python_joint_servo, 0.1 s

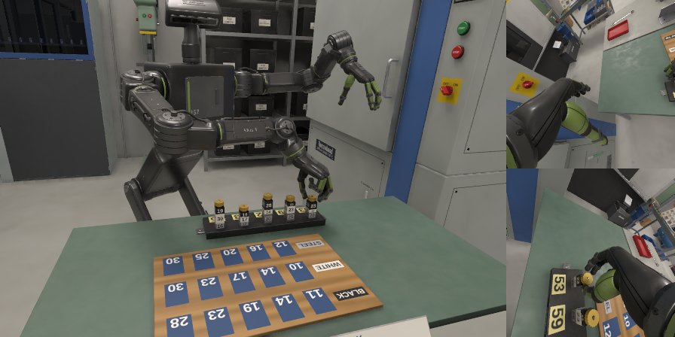R joints 77 15 -87 87 51 -61 47, 538 59 92, 0 0 -100, 85 53 0, 29, tips 14 25 124, 25 69 125, 7 69 125, -9 40 59, -21 40 54. L joints 93 64 -62 103 76 -90 35, 501 330 336, 0 0 -100, -100 0 0, 96, tips 15 12 123, 21 -106 124, 4 -106 125, -13 -107 122, -28 -104 102. Torso joints 350. Base. Camera 994 -674 480, -65 68 -34, 71 70 3
right.servo_j([1.338, 0.264, -1.515, 1.516, 0.891, -1.066, 0.815])
right.gripper.move(0.029)
right.move_thumb(0.014, 0.025, 0.124)
right.move_index(0.025, 0.069, 0.125)
right.move_middle(0.007, 0.069, 0.125)
right.move_ring(-0.009, 0.040, 0.059)
right.move_little(-0.021, 0.040, 0.054)
left.servo_j([1.620, 1.125, -1.077, 1.805, 1.322, -1.569, 0.617])
left.gripper.move(0.096)
left.move_thumb(0.015, 0.012, 0.123)
left.move_index(0.021, -0.106, 0.124)
left.move_middle(0.004, -0.106, 0.125)
left.move_ring(-0.013, -0.107, 0.122)
left.move_little(-0.028, -0.104, 0.102)
torso.move(0.350)
base.move(0.000, 0.000, 0.000)

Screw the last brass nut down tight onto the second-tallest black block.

right.servo_j([1.342, 0.286, -1.511, 1.478, 1.039, -0.966, 0.536])
right.gripper.move(0.035)
right.move_thumb(0.015, 0.022, 0.124)
right.move_index(0.024, 0.071, 0.125)
right.move_middle(0.007, 0.072, 0.125)
right.move_ring(-0.010, 0.040, 0.062)
right.move_little(-0.021, 0.039, 0.057)
